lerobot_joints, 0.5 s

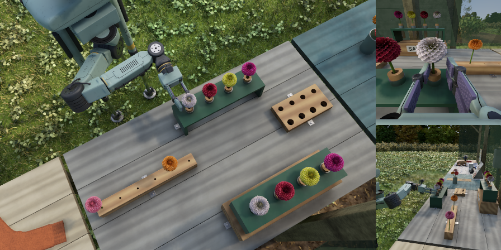R joints 54 109 -69 138 -144 98 92, 737 59 147, 97 -19 -14, -19 -98 0, 34. Torso joints 441. Base. Camera 1174 -209 1212, -31 19 -93, 63 78 -5
{"j1.pos": 54.1, "j2.pos": 108.8, "j3.pos": -68.6, "j4.pos": 138.0, "j5.pos": -143.8, "j6.pos": 98.0, "j7.pos": 91.7, "grip.pos": 28, "t1.pos": 440.9, "forward.pos": 0.0, "left.pos": 0.0, "turn_left.pos": 0.0}

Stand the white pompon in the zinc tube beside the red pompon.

{"j1.pos": 53.5, "j2.pos": 110.5, "j3.pos": -63.4, "j4.pos": 143.9, "j5.pos": -138.2, "j6.pos": 105.0, "j7.pos": 94.4, "grip.pos": 28, "t1.pos": 441.0, "forward.pos": 0.1, "left.pos": 0.1, "turn_left.pos": 0.0}
